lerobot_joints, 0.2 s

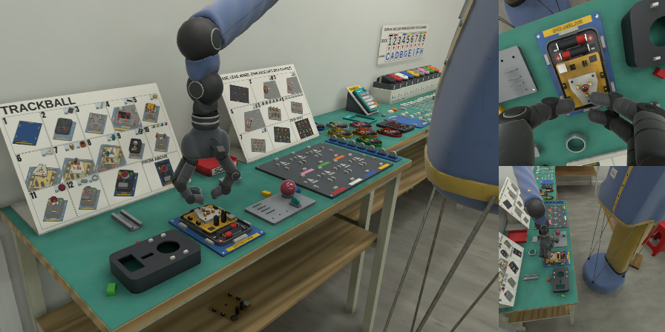R joints 91 19 -111 111 -70 -7 129, 622 11 50, 0 0 -100, 62 78 0, 21, tips 0 -22 159, 15 21 160, -15 21 160. Torso joints 748. Camera 165 733 483, 40 -83 -38, -90 -44 3
{"j1.pos": 90.7, "j2.pos": 19.1, "j3.pos": -111.3, "j4.pos": 111.3, "j5.pos": -70.4, "j6.pos": -7.4, "j7.pos": 129.2, "grip.pos": 14, "thumb_x.pos": 0.0, "thumb_y.pos": -22.3, "thumb_z.pos": 158.9, "index_x.pos": 15.2, "index_y.pos": 20.9, "index_z.pos": 159.9, "middle_x.pos": -15.2, "middle_y.pos": 20.6, "middle_z.pos": 160.1, "t1.pos": 748.1}

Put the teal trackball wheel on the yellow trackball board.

{"j1.pos": 93.0, "j2.pos": 20.9, "j3.pos": -112.9, "j4.pos": 115.7, "j5.pos": -69.6, "j6.pos": -7.0, "j7.pos": 116.0, "grip.pos": 18, "thumb_x.pos": 0.0, "thumb_y.pos": -25.4, "thumb_z.pos": 158.8, "index_x.pos": 15.2, "index_y.pos": 24.3, "index_z.pos": 159.9, "middle_x.pos": -15.2, "middle_y.pos": 24.5, "middle_z.pos": 160.1, "t1.pos": 743.3}
